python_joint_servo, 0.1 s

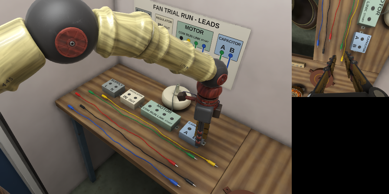R joints 15 48 15 62 -3 54 54, 758 -208 957, 1 -4 -100, 92 38 -1, 30. Torso joints 293. Base. Camera 264 -442 1597, 52 54 -66, 73 -69 1
arm.servo_j([0.265, 0.841, 0.261, 1.077, -0.049, 0.935, 0.941])
arm.gripper.move(0.030)
torso.move(0.293)
base.move(0.000, 0.000, 0.000)

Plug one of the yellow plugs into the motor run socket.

arm.servo_j([0.295, 0.979, 0.230, 0.950, -0.063, 0.949, 1.102])
